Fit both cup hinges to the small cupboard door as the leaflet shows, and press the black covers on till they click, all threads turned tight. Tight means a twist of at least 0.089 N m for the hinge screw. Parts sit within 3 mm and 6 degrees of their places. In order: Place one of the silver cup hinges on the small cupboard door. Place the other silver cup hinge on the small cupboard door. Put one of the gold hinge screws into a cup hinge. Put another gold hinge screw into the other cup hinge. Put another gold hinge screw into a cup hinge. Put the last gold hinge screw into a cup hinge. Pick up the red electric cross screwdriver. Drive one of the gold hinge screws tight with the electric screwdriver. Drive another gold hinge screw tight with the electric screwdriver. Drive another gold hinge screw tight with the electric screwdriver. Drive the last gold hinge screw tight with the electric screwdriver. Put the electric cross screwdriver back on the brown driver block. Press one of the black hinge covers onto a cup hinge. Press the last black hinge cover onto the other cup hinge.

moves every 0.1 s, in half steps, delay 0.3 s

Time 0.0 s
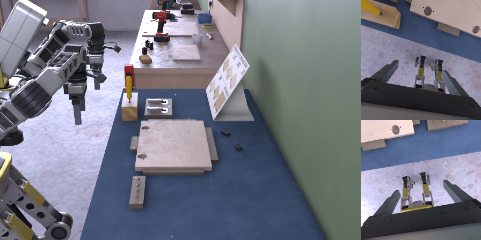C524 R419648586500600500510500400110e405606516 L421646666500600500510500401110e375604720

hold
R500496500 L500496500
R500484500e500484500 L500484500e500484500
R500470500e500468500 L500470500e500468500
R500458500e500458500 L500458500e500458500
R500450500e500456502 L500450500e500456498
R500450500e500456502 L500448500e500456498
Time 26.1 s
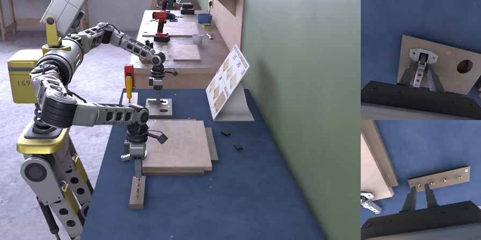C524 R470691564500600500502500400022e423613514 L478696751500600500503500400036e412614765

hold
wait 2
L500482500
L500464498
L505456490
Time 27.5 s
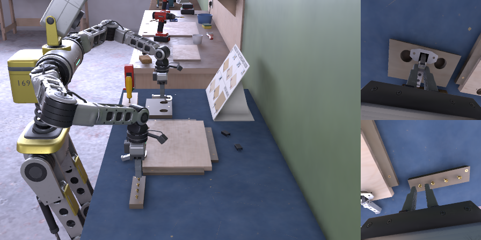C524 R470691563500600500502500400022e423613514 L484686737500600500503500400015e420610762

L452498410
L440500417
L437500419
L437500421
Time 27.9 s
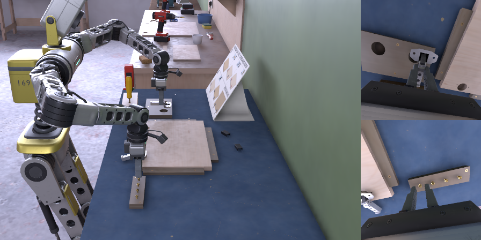C524 R470691563500600500502500400022e423613514 L480686713500600500503500400015e429608758

L439500425
L450500440e530494475
L466500457
L484500477
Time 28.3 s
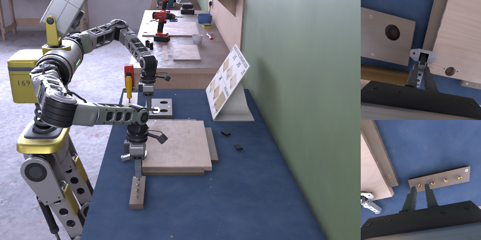C524 R470691564500600500502500400022e423613514 L468686697500600500503500400015e432609755

L493500495500502500500
hold
hold
L502500500
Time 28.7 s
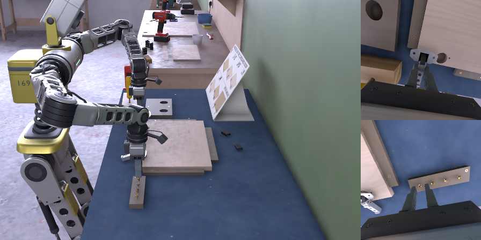C524 R470691563500600500502500400022e423613514 L460687688500600500503500400015e437608752

hold
L500500500
hold
hold
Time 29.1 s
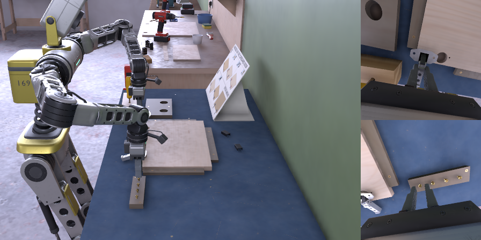C524 R470691564500600500502500400022e423613514 L460687688500600500502500400015e437608752

L500504482
L501508462
L501512446
L501512442
L502512452
L501512468
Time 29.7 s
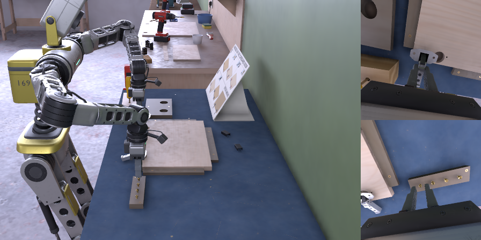C524 R470691564500600500502500400022e423613514 L460688682500600500502500400015e443609746

L501516484
L501518492
L500518498e505506491
L500516500e504500496
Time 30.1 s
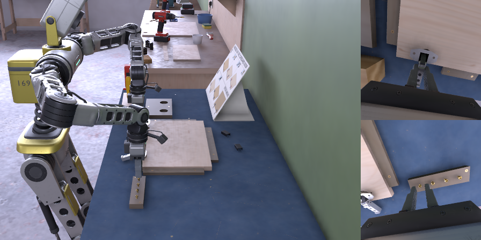C524 R470691563500600500502500400022e423613514 L460690674500600500502500400015e448610740

L500516500
L500516500
hold
hold
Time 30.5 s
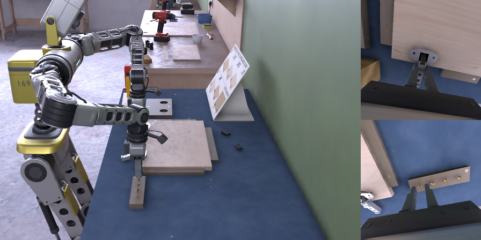C524 R470691564500600500502500400022e423613514 L461695673500600500502500400015e450612738

hold
R500512502 L500502500500500500517
R500522504
R500524502
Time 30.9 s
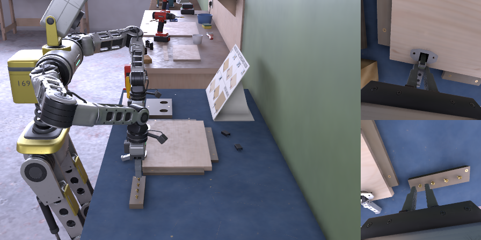C524 R470691564500600500502500400022e423613514 L460696673500600500502500400015e450613738

R500520500 L500496500
L500478500
R500502500500500500478 L500458500
L500442500
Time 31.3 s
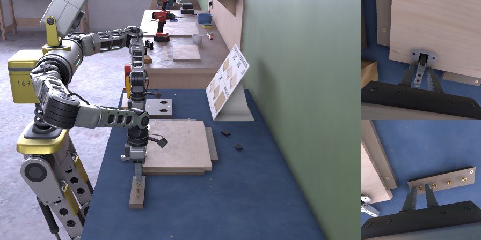C524 R470695564500600500502500400022e424614515 L461697673500600500502500400032e450613738

L500432500
L500422500
L500412500e485452507
L500400500e482446506
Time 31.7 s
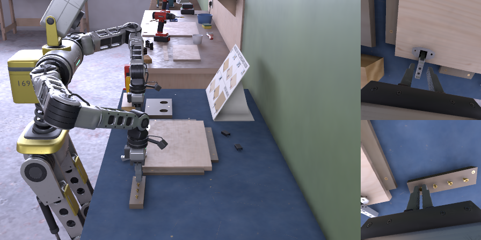C524 R470696564500600500502500400008e425614515 L461684673500600500502500400032e448607740

L500392500e478446506
L500390500e478450504
L498390504e476454504
L488400519e467462515
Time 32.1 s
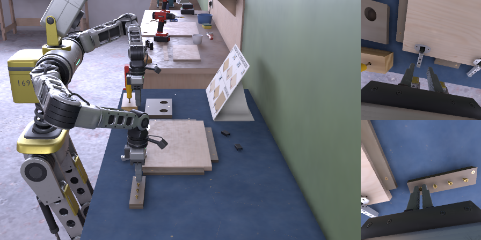C524 R470696564500600500502500400008e425614515 L461663673501600500502500400032e444596742

L475418540500500502503e453476532
R500500502 L460456568500498502500
L450494589500498500503
L444514597
